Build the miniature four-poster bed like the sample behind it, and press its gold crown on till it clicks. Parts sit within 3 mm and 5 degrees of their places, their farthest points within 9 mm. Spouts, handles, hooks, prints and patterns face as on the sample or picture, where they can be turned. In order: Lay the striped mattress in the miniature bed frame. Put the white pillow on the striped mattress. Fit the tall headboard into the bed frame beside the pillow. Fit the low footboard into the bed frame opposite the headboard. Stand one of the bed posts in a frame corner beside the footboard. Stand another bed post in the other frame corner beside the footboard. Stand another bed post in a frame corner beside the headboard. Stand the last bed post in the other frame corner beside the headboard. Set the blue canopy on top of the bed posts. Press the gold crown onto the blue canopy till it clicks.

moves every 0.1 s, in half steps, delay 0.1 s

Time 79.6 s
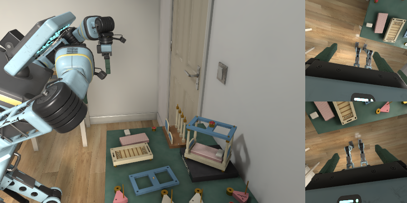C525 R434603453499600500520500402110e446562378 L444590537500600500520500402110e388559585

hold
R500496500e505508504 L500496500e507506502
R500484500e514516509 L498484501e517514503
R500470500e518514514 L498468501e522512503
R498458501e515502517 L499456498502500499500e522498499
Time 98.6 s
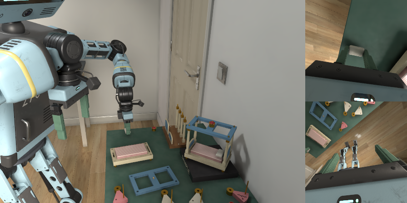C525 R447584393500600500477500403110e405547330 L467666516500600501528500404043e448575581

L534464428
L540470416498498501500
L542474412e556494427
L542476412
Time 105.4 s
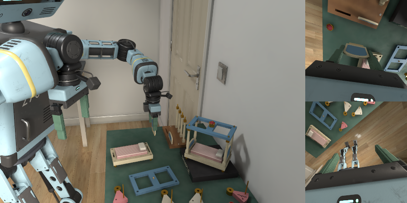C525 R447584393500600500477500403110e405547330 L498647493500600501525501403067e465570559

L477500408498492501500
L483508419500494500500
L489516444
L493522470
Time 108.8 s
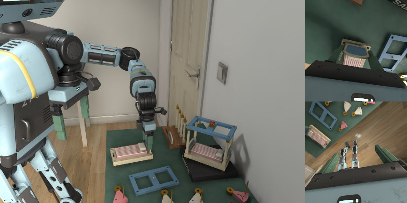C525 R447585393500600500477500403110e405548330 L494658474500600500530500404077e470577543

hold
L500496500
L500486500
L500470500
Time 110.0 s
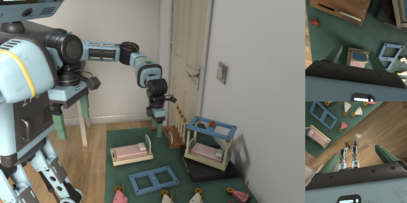C525 R447584393500600500477500403110e405547330 L508648487499600500524500403080e469571550

L565530559502512499500
L555536551502510499500
L539534533500506500500
L520530517
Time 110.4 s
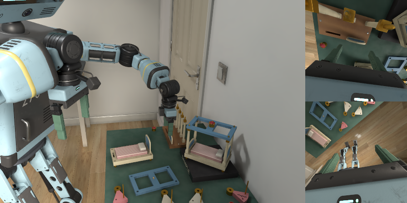C525 R447584393500600500477500403110e405547330 L520655498499600500517500401080e469574549

L508518507
hold
hold
hold
L502512496
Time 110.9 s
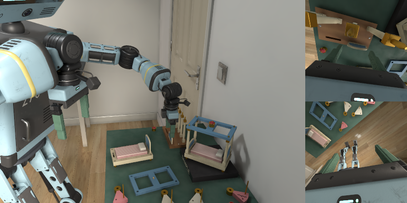C525 R447584393500600500477500403110e405547330 L521657499500600500517500401080e469576549

L502524493499502498500
L501536494
L500538500
L500534500
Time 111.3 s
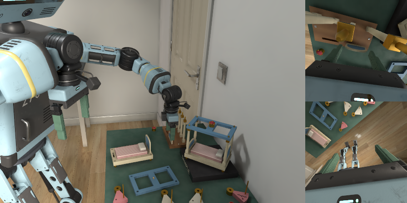C525 R447584393500600500477500403110e405547330 L521662498500600500516500401080e469579546

L500522500
L500512500
hold
L500500500
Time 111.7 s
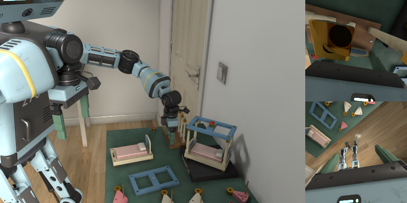C525 R447584393500600500477500403110e405547330 L521667498500600500516500401080e468581545

L500500500500500500478
L500500500
hold
hold
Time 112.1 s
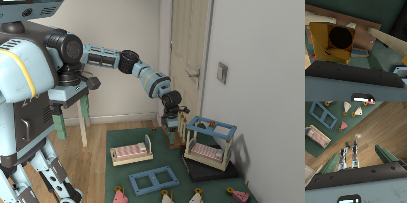C525 R447584393500600500477500403110e405547330 L521667498500600500516500401067e469581545

L500498500
L500488500
L500474500
L500454500
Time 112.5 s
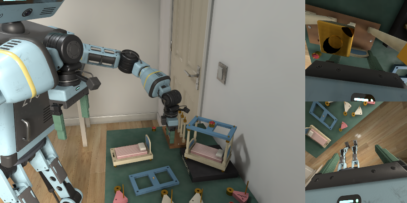C525 R447584393500600500477500403110e405547330 L522664498501600500516500401067e469579546

L497438500
L497416500500498500500
L492408496
L475418486501498502500
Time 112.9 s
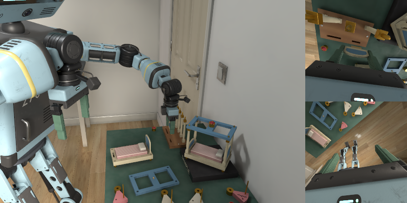C525 R447584393500600500477500403110e405547330 L521647497501600500517499401067e468571551

L454440474501496502500
L431468464501494502500e496476515
L414490454e497486510
L408504448500496500500e500498503
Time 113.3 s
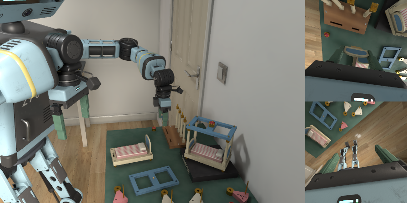C525 R447584393500600500477500403110e405547330 L507638490500600500520500402067e468566554

L406510450500494500500e502504496
L406514450500494503500e505508486
L405514448500494503500e507510480
L405514448e509510471
